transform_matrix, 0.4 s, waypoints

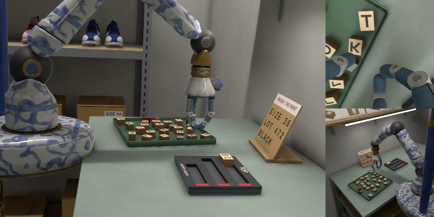R 540 45 73, 0 -2 -100, 9 -100 2, 26, tips 0 -45 146, 8 4 146, -7 4 146. Base. Camera 259 -1115 372, 14 97 -21, 99 -14 5
matrix: 0.996 0.091 -0.003 0.540 0.090 -0.996 -0.022 0.045 -0.005 0.022 -1.000 0.073; gripper: 0.026; thumb: 0.000 -0.045 0.146; index: 0.008 0.004 0.146; middle: -0.007 0.004 0.146
base: 0.000 0.000 0.000

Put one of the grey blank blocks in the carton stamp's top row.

matrix: 0.761 0.649 -0.003 0.529 0.649 -0.761 -0.011 0.107 -0.009 0.007 -1.000 0.073; gripper: 0.025; index: 0.006 0.005 0.146
base: 0.001 0.000 0.001
